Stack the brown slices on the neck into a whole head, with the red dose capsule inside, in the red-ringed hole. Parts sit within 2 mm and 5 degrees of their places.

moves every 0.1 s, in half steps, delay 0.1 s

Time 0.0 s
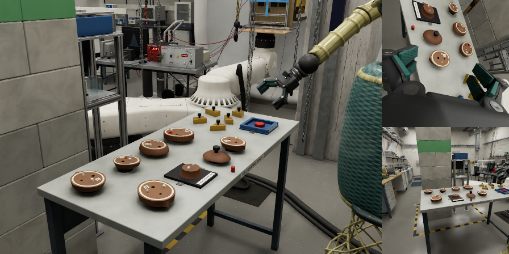C520 R585614638424565490460467586112e724509673

hold
B500500502
B500500507
B500500513
R499500499 B500500520
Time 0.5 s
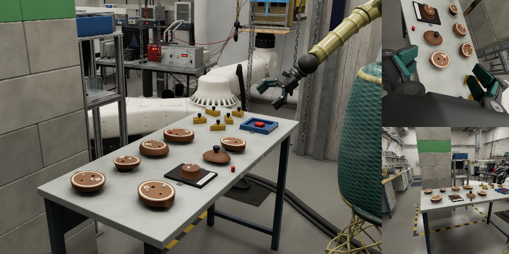C520 R584613637424565489459467585112e723509674

B500500527
R497500497 B500500533
B500500539
B500500546
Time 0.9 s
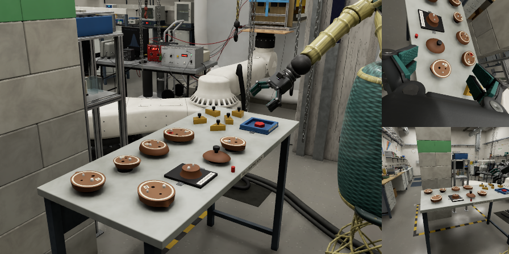C520 R575614628426565482452467581112e711509677

B500500551
B500500556
B500500561
R499500499 B500500566
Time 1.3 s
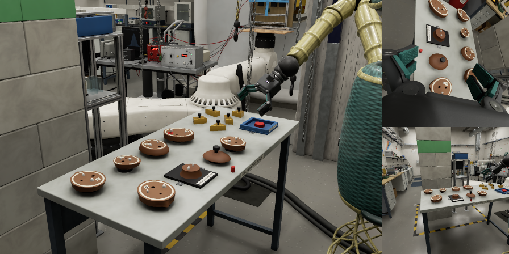C520 R560614610430565471440467573112e689509680

B500500570
B500500573
B500500576
R500498497 B500500579
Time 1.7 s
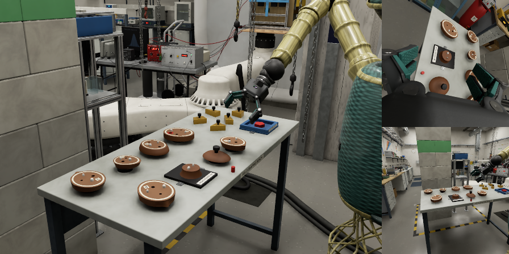C520 R546614583437565456426467558112e657509678

B500500582
R500500497 B500500583
B500500584
B500500585
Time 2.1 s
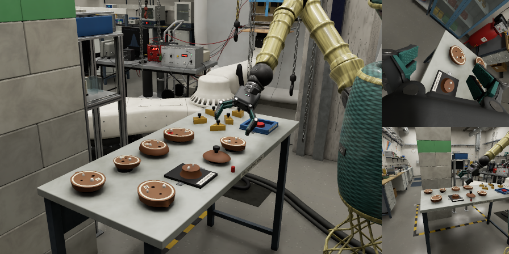C520 R537614548450565442413467538112e621509668

B500500585
B500500584
B500500583
B500500581
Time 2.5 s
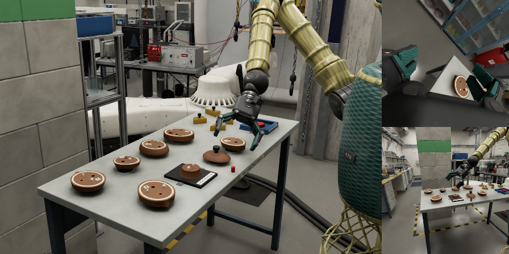C520 R537614511467565431407467515112e587509649

B500500579
B500500576
B500500573
B500500570
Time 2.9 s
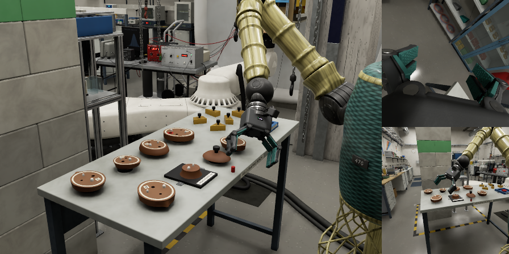C520 R545614478484565425406467492112e561509624

B500500566
B500500561
B500500556
B500500551
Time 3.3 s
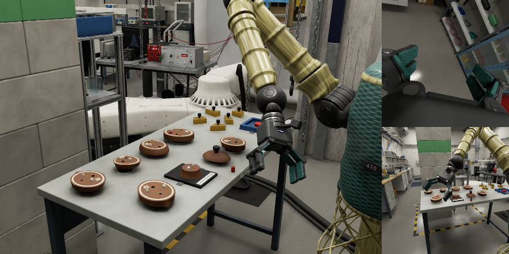C520 R558614453499565424409467474112e545509598

B500500545
R499500501 B500500539
B500500533
R500498503 B500500527
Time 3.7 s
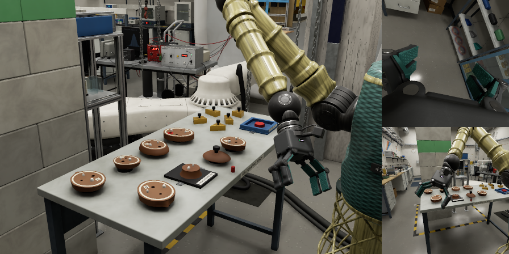C520 R569614438509565424413467462112e537509579

B500500520
B500500514
B500500507
B505500502
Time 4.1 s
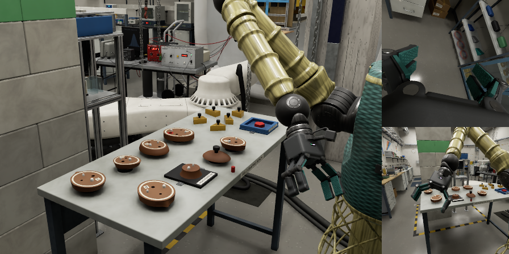C520 R574614432513565425416467457112e534509570

B516500499
R497502497 B530500499
B543500499
B552500500
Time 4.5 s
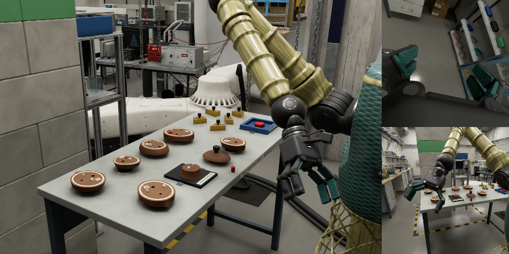C520 R568613425513564425416467458112e529509564

B556500500
B556500499
B551500499
B541500500
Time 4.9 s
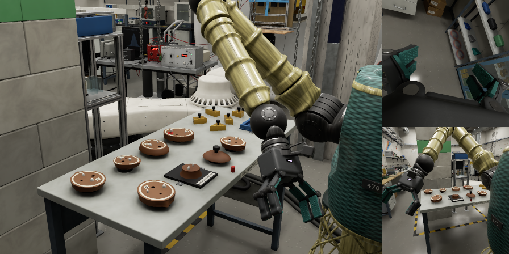C520 R552614407513565425416467458112e514509547

B528500500
B513500500
B503500497
B500500490
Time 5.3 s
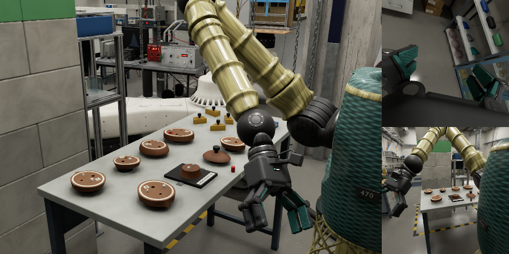C520 R545614400513565425416467458112e505509538

B500500480
R497502500 B500500471
B499500464
B499500456
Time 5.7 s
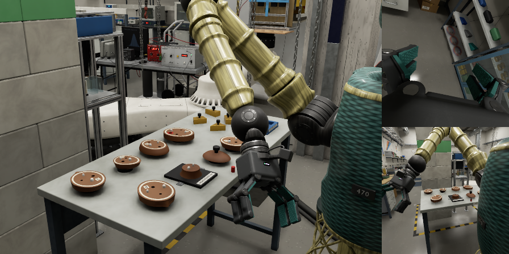C520 R538614407508565424413467463112e508509545

R501498501 B500500449
B500500442
B500500437
R501498501 B500500432
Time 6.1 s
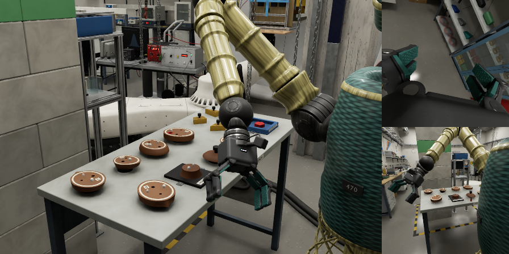C520 R525614427495565424408467478112e517509567

B500500427
R501500501 B500500423
B500500420
B500500418
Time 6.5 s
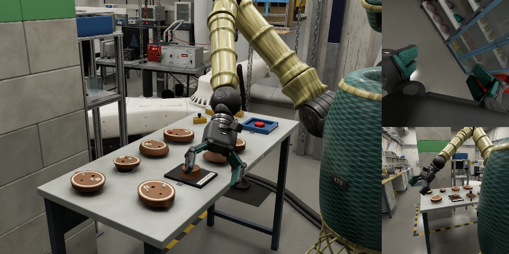C520 R513614457478565427406467499112e535509594

B500500418
B500500418
B500500418
B500500420
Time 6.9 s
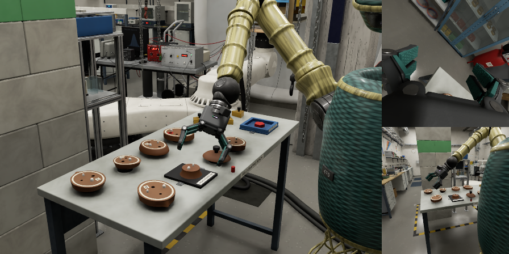C520 R507614492461565434408467522112e563509620

B500500423
B500500426
B500500430
B500500435
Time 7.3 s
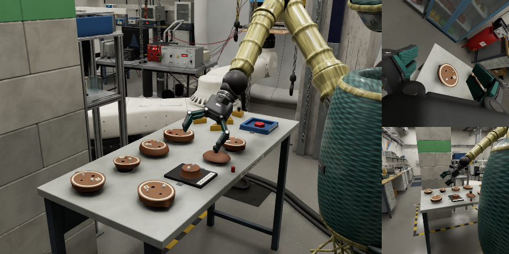C520 R510614525447564445416467543112e594509637

B500500441
B500500448
R499500496 B500500455
B500500463
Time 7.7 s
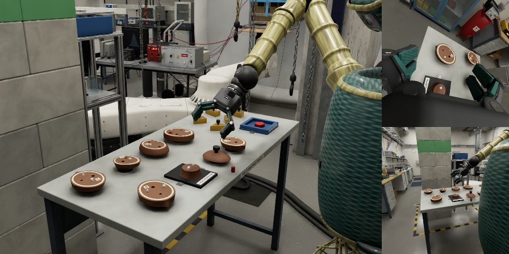C520 R517614549438564455424467557112e620509645

B500500470
B500500478
B500500487
R497500497
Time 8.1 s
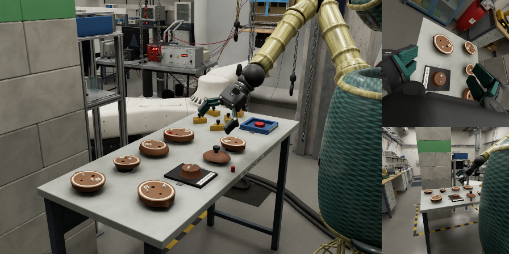C520 R522614560435564460429467563112e634509647

hold
hold
hold
R499498501
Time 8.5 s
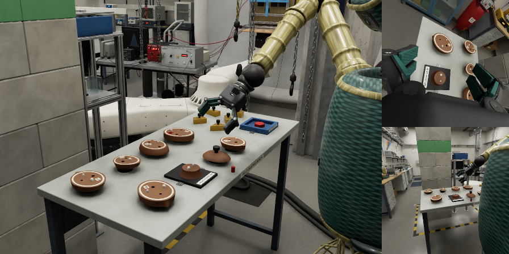C520 R521614560435565461430467563112e635509647

R486494503500502500500
R468492508501508499500
R444502515501524496500
R424514521498540493500
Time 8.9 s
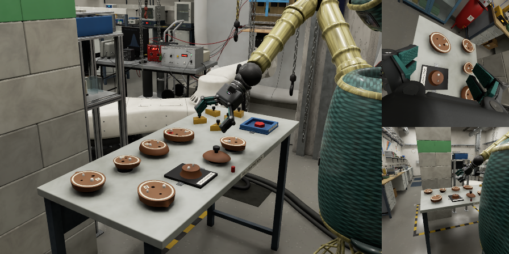C520 R517613561433565464432467566112e633507645

R417524525497554492500
R415526527498562490494
R423524522497566489500e397492445
R428524519496568490486e400486431
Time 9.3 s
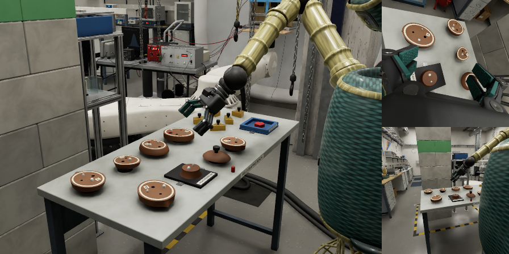C520 R499618567429570491462473589107e615510642

R432524524494570492500e401490426
R435524526493570493488e406494425
R438524526493570493500
R442524525493570493488
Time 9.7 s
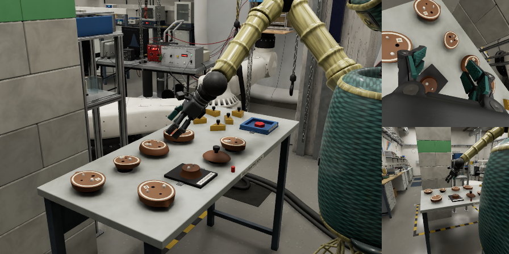C520 R484623572438575522509480597086e594508627

R445524525491570494500
R445526528489570497490
R447526529487570499500
R448526528489570500496
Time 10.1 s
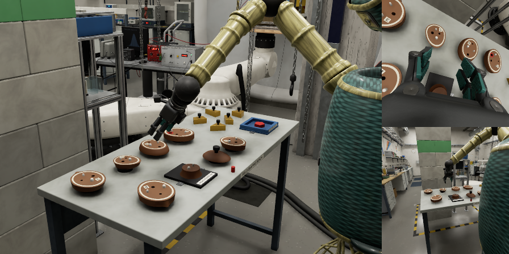C520 R472629578459580543557486581067e576512614

R448526525489570500500
R448528525490570502500
R448530528490570504500
R447532526490568507500
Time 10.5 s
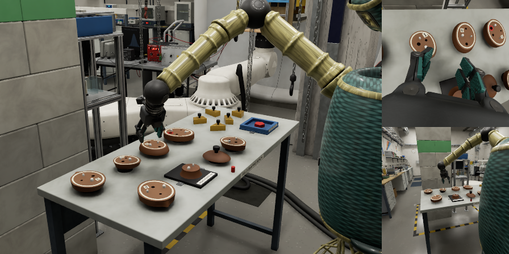C520 R460634584485585551591491542063e561522606

R444532526490566507500
R440534525492564509500
R438536523494554509500
R442534522496542507500
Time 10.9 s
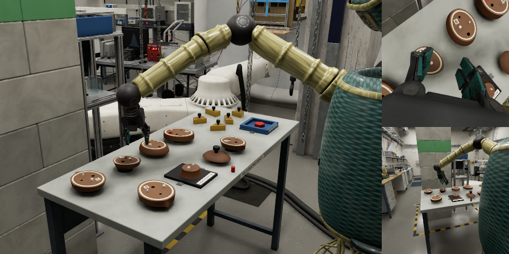C520 R448642590505588547600498493063e548537600

R456524516497526506500
R469516512500512503500
R482510507
R489506503
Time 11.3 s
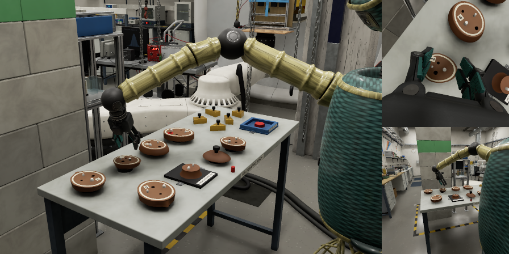C520 R439647593512589544597499476063e540549596

hold
hold
R500498500
hold
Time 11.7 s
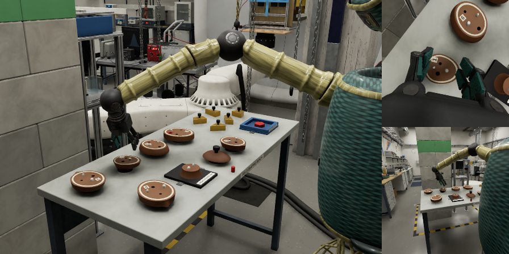C520 R438648593511589544597500476063e539551596

hold
hold
R499518499500500500496
R497538497
R496548499
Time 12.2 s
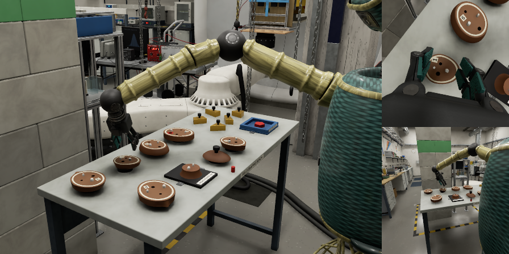C520 R438649593511589544597500476063e539552596

R496542499
R499528499
R501514499
R501506499
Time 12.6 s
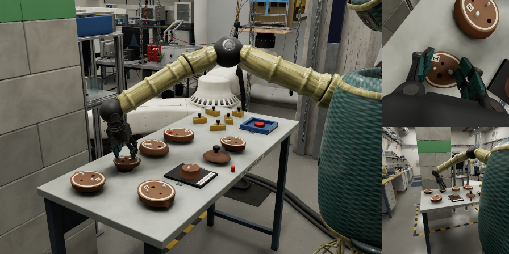C520 R437658593511589544597500476059e537557595

hold
R500500500499500501460
R500500500499500501460
R500498500500500500460
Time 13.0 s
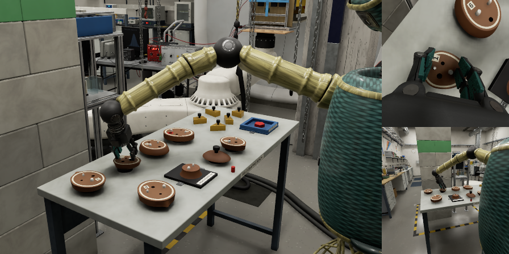C520 R437659593511589544597500476049e537557595

R500498500500498500490
R501498499500498500490
R501498499500500500490
hold
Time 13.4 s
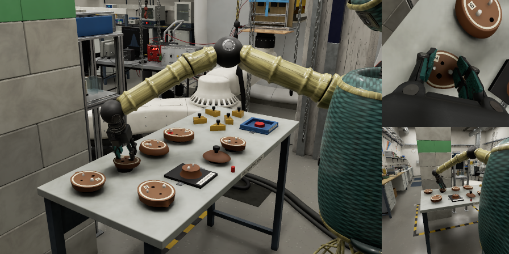C520 R437659593510589544597500477049e537557596

hold
hold
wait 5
R507480498
R517464494500502500500
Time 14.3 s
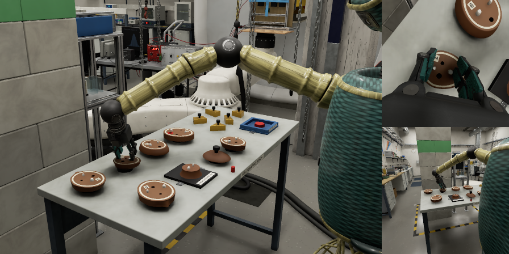C520 R437658593511589544597500477049e537557596

R542450482500508500500
R570448468500516500500
R593454459500524500500
R608466455500530497500
